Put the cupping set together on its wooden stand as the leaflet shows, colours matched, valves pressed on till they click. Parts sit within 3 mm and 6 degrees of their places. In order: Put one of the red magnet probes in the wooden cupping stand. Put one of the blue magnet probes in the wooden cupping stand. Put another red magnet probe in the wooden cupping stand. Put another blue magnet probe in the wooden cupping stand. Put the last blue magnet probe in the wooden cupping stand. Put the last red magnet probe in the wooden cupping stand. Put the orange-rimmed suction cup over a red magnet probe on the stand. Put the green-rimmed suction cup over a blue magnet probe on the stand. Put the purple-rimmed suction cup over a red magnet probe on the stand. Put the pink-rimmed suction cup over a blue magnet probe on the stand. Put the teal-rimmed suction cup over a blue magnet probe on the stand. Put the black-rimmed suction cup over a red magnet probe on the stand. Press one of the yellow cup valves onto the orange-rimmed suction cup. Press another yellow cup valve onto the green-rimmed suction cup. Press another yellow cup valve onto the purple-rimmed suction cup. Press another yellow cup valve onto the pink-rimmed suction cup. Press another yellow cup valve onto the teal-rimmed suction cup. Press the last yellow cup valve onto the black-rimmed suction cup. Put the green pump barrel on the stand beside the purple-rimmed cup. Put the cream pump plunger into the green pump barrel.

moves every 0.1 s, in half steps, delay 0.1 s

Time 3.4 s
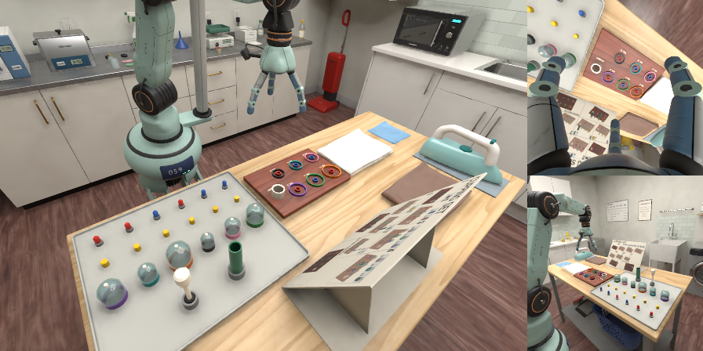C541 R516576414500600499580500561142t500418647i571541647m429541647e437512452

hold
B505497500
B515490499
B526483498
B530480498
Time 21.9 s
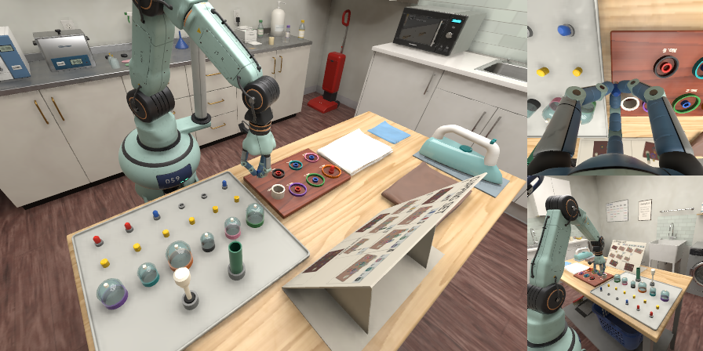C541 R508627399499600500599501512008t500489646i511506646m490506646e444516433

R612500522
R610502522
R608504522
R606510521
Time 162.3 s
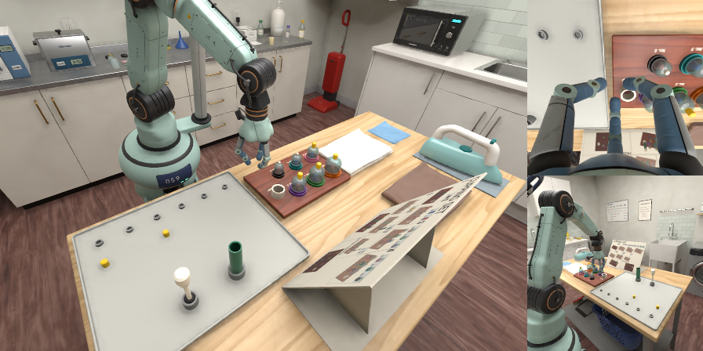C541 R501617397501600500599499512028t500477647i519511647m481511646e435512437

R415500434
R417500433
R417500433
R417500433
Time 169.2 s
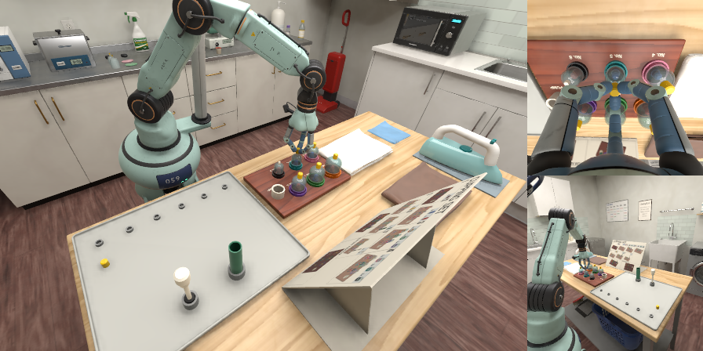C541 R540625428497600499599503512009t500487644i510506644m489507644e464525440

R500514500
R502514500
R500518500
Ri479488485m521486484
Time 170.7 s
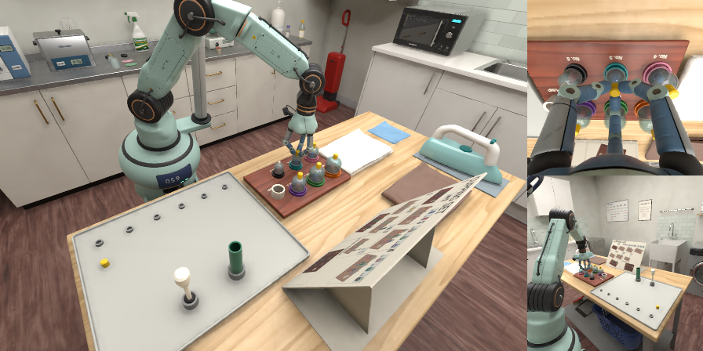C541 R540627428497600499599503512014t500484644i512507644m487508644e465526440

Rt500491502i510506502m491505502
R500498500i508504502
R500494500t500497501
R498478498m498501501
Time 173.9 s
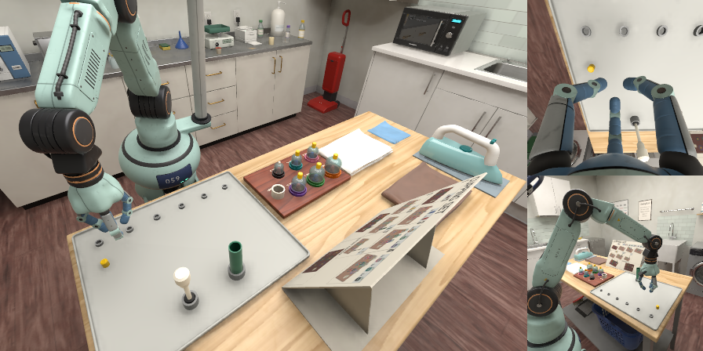C541 R421621336500600501599500512028t500478646i519511646m480511646e421517415

R454574462
R474568478
R488554490
R498528498
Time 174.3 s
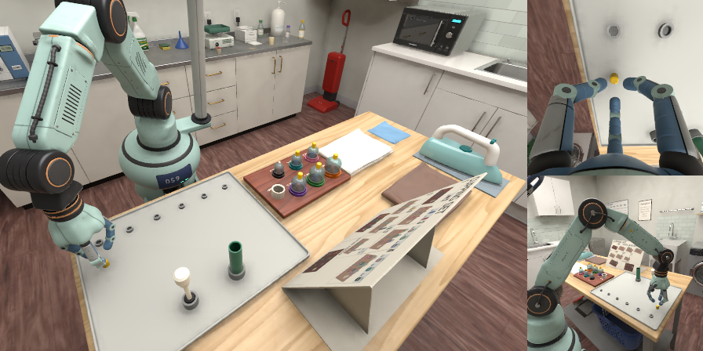C541 R412636329500600501599500512028t500478646i519511646m480511646e417525403

hold
hold
hold
R500512500
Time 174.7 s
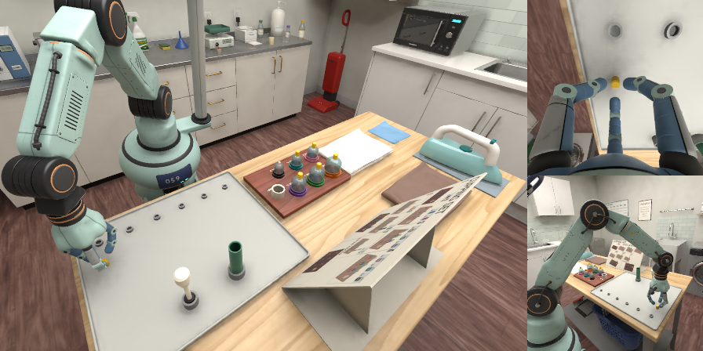C541 R412638329499600500599501512028t500478646i519511646m480511646e417526401

R500524500
R502524500
R502520500
hold
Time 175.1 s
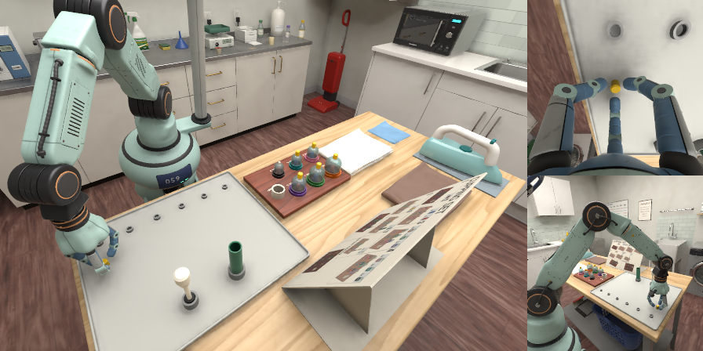C541 R412642329499600500599501512028t500478646i519511646m480511646e417528399

hold
R498500500
Rt500511500i490495500m509495500
R500500500
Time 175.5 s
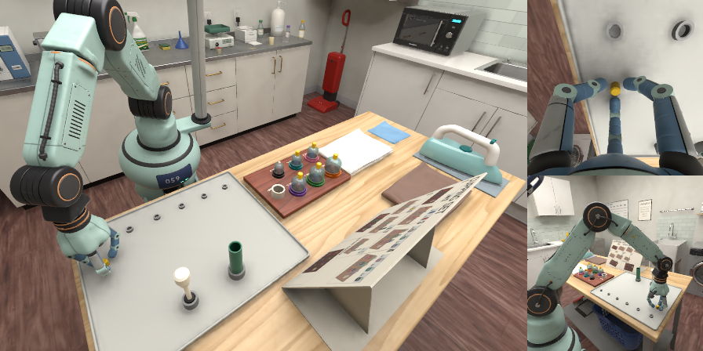C541 R412643330499600500599501512028t500478646i519511646m481511646e417528399

Rt500503500i498499500m503499500
Rt500506497i491495495m509495496
Rt500514492i482489488m519489488
Rt500522487i473484480m527484480
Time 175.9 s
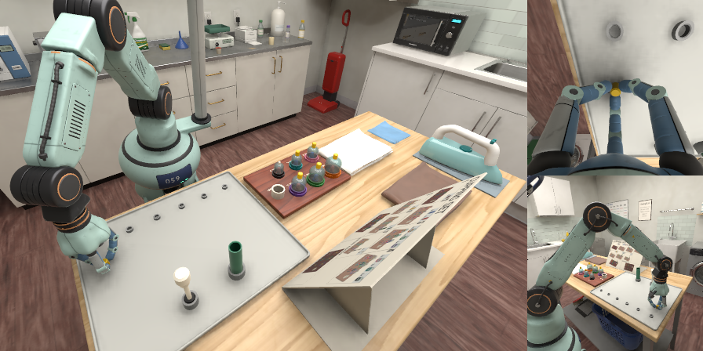C541 R412643330499600500599501512012t500487646i512507646m487507646e417528399

R500490500
R500470500i474486481
R507446505m526486481
R518426513
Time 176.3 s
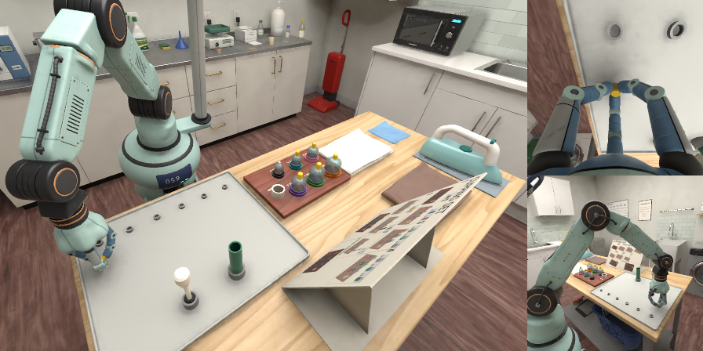C541 R412638330499600500599501512009t500488645i511506645m488506645e417527400

R534418527
R551422541
R564438551
R573456558502498498500
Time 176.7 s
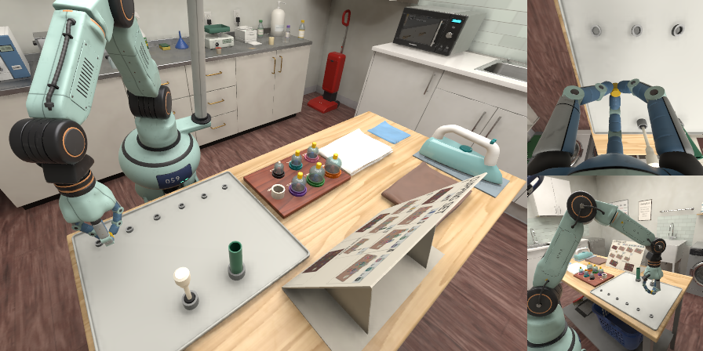C541 R421622336499600499599501512009t500488645i511506645m488506645e420519412

R578472561
R580484565502500500500
R583494567
R585498566
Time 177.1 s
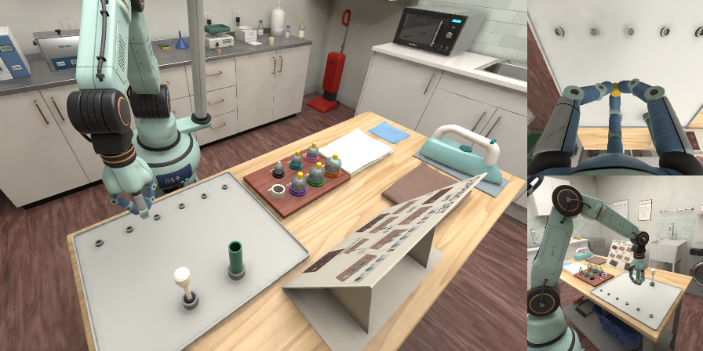C541 R438616350499600500599501513009t500488645i511506645m488506645e423513424

R585500566
R585500566
R585500566
R582502565
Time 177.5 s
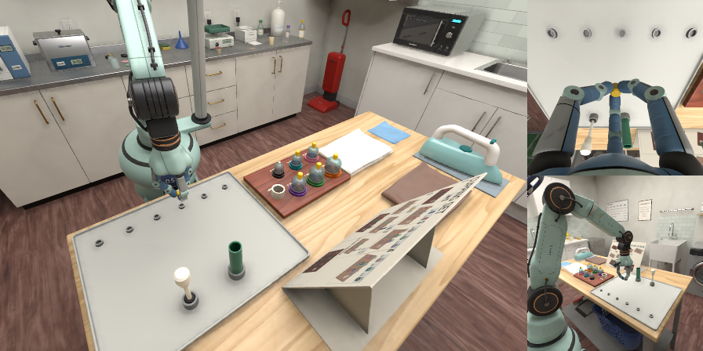C541 R456616364499600499599501513009t500488645i511506645m488506645e425511432

R582502565
R584500564
R582500565
R582500565
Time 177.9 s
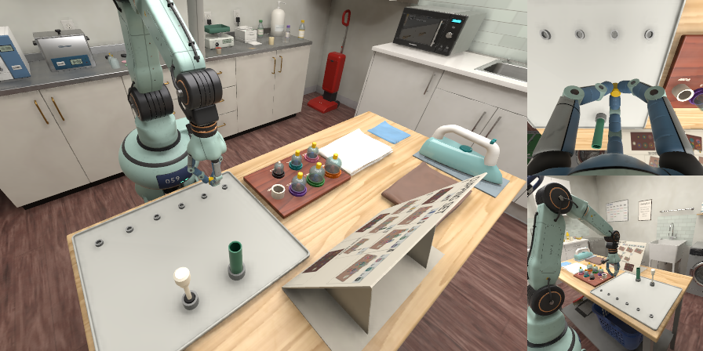C541 R475616378499600499599501513009t500488645i511506645m488506645e427510436

R585502566
R585502566
R584500564
R587500566
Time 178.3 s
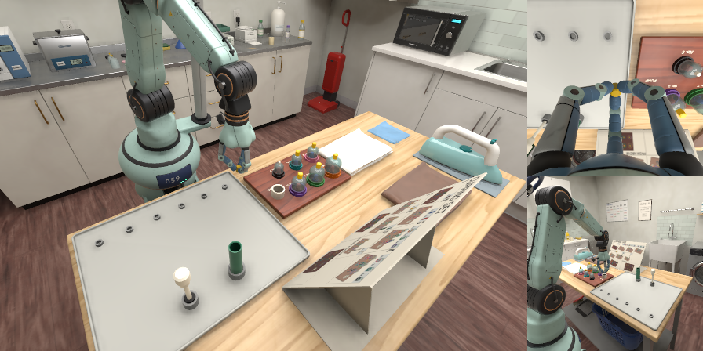C541 R493616392499600499599501513009t500488645i511506645m488506645e431510437

R584502564
R582504565
R582510565
R580516561
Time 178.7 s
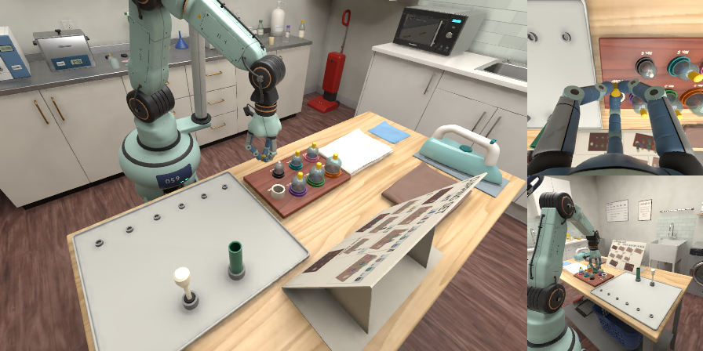C541 R511617407500600500599500513009t500488645i511506645m488506645e439513437

R564522547
R541530530
R520526515
hold
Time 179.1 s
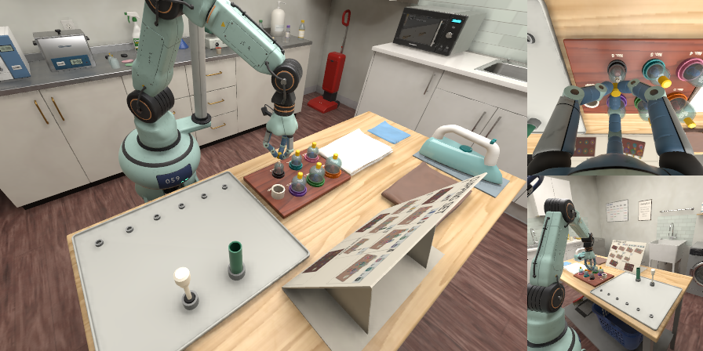C541 R523622416500600500599500513009t500488645i511506645m488506645e449517437

hold
Ri473487481m527487481
hold
R500506498
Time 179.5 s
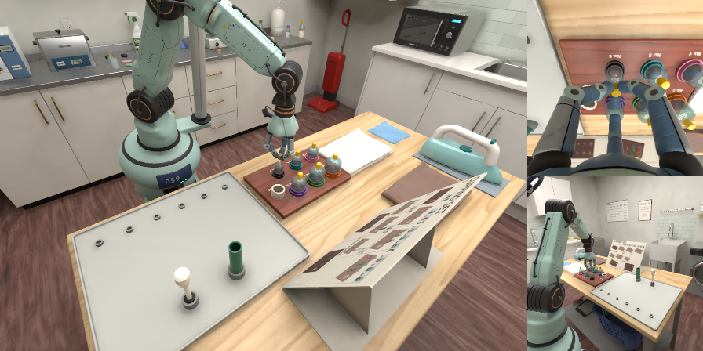C541 R523622416500600500599500513009t500488645i511507645m488507645e450518437

R498516498
R498522498
R500520498
R500516500
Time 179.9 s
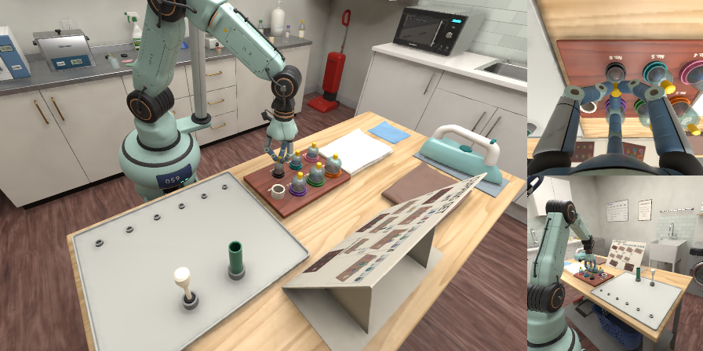C541 R523626416500600500599500513009t500489645i511507645m488507645e451518437

R500514500
R500514500
R500516500
R500518500t500518489m527486480
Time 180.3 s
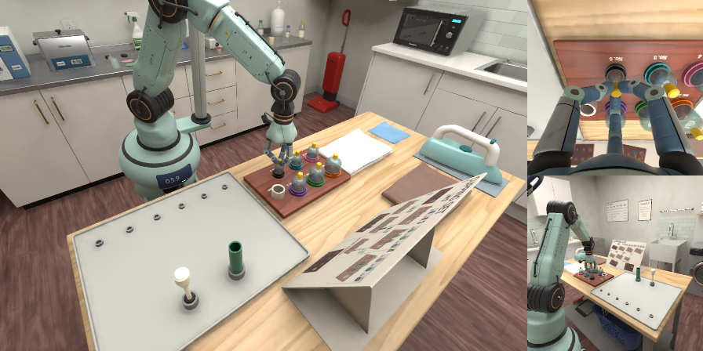C541 R523628416501600500599499513009t500489645i511507645m489507645e452519436

hold
R500512500t500519489i474485481m525485481
R500504500
R500500500
hold
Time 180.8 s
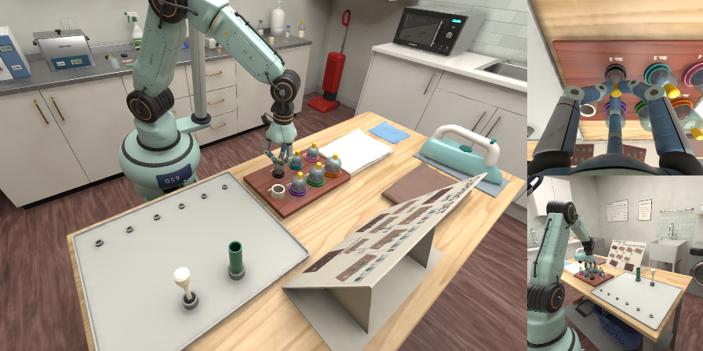C541 R523628416501600500599499513009t500488645i511506645m489506645e452519436

hold
Rt500515492i479489487m520489487
Rt500505497i493496496m507496496
Rt500499500i501500500m499500500
Rt500497500i503501500m498501500
Rt500495500i504502500m496502500
Rt500489500i509506500m491505500
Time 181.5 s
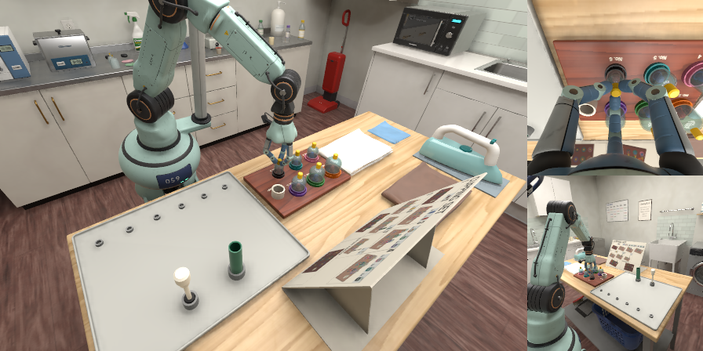C541 R523628416501600500599499513013t500486645i513507646m487507645e452519436

Rt500490501m491506501
Ri506504501m494504501
R500496500
R500478498
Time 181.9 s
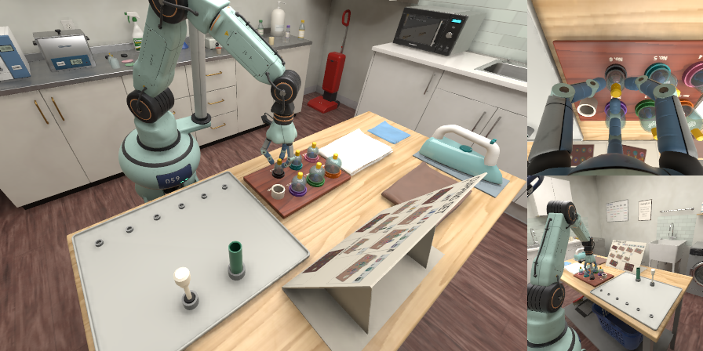C541 R523628416500600500599500513033t500476646i521512646m478513646e452519436

R497456494t500495500i504502500m496502500
R492438473
R484430446
R474440421i501501500
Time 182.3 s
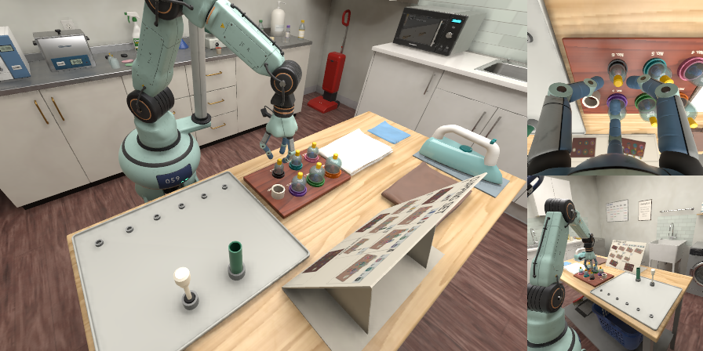C541 R522620413501600500599499513040t500472646i525514646m476514646e448517437

R468460406
R467478398
R468488394
R466494394
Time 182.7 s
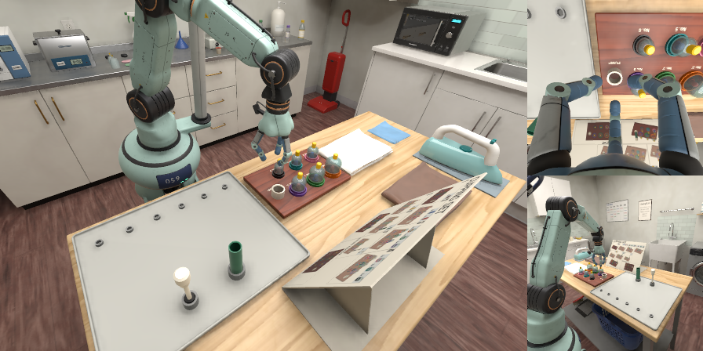C541 R515610394501600501599499513043t500470646i526515646m474515646e444516433

R466498394
R466500394
R466502394
R466502392
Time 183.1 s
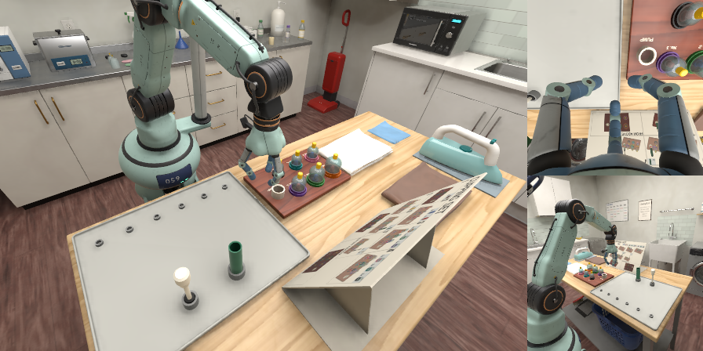C541 R508609371500600501599500513043t500470646i526515646m474515646e445520424

R466502396
R466502396
R466502396
R469508397
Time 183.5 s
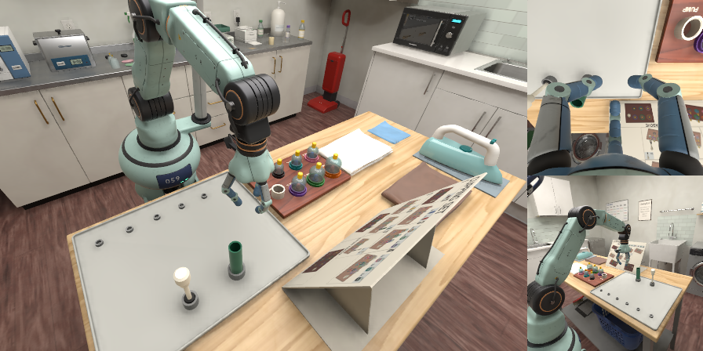C541 R500609347500600501599500513043t500470646i526515646m474515646e447527413

R470516405
R478524431
R488526459
R496516484
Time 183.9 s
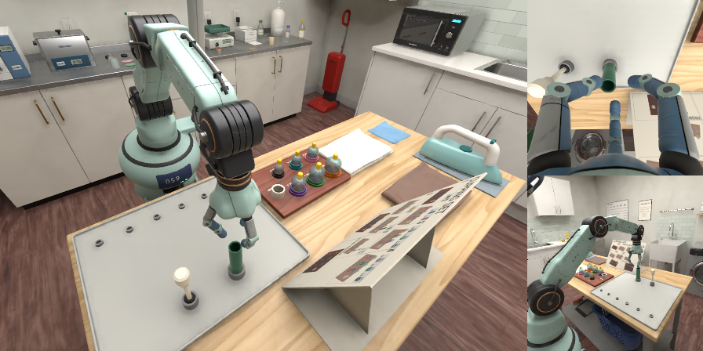C541 R494613328500600501599500513043t500470646i526515646m474515646e448538400

hold
R500500500
hold
R500504500
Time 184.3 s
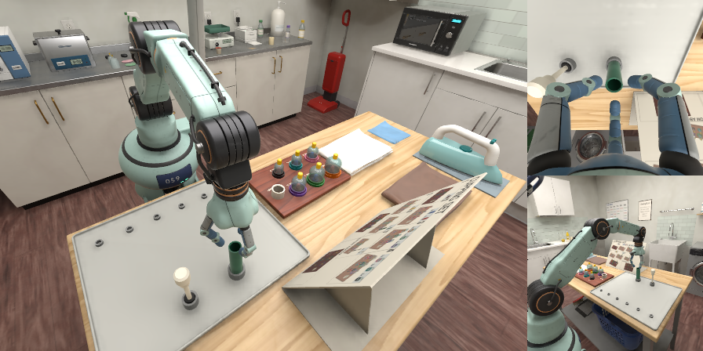C541 R493615326500600500599500513043t500470646i526515646m474515646e448539399

R500518498
R497532496
R498534498
R500526498
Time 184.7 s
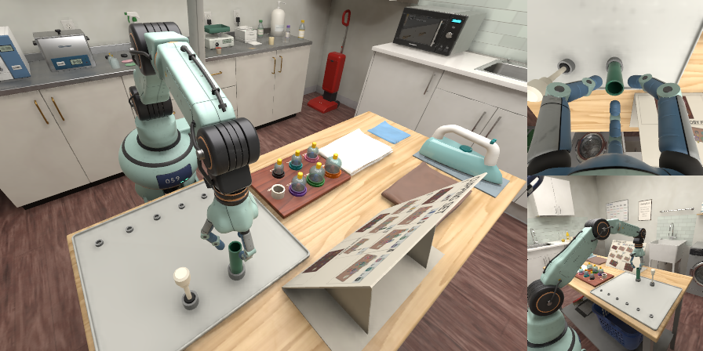C541 R493618325500600500599500513043t500470646i526515646m474515646e448540398

R500514500
hold
R500500500
Rt500505500i495497500m504498500
Rt500511500i490494500m510495500
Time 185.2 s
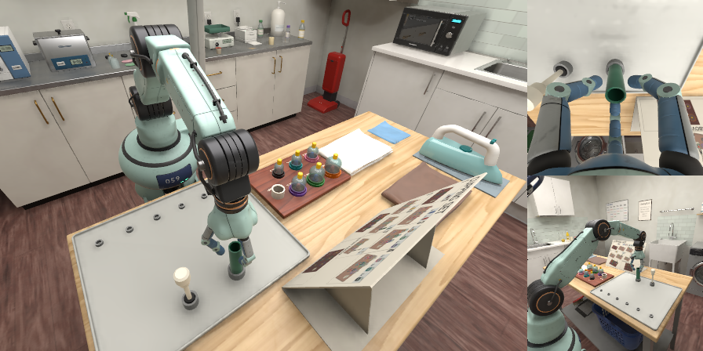C541 R493622325500600500599500513043t500470646i526515646m474515646e449541398

Rm510495500
Rt500503499i494497498m506497498
Rt500508496i488493493m512493494
Rt500515493i480489488m519489489
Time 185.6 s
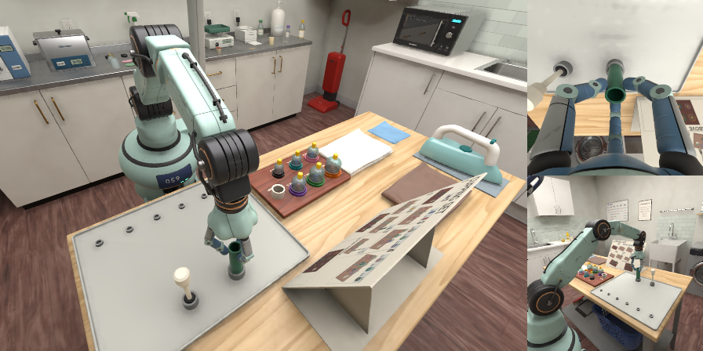C541 R493622325500600500599500513027t500479646i519511647m481511647e449541398

R500498500t500516493i480489489m520489489
R500486500i481489490
R500470502
R503450510m519488489
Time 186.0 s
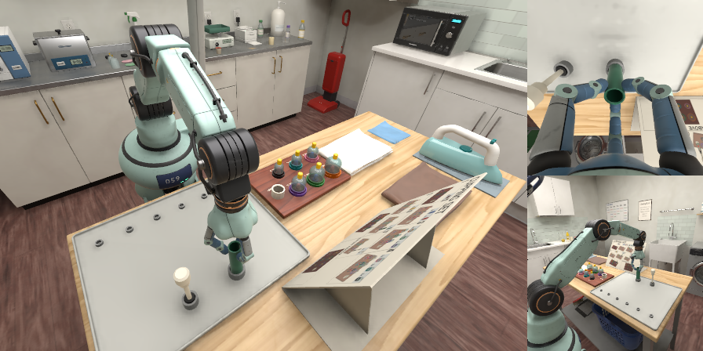C541 R493621325500600500599500513024t500480645i517510645m482511646e449541398

R509436521t500512494i485491492m516490491
R521440547t500510496i488493494m513492493
R531454574
R538470589
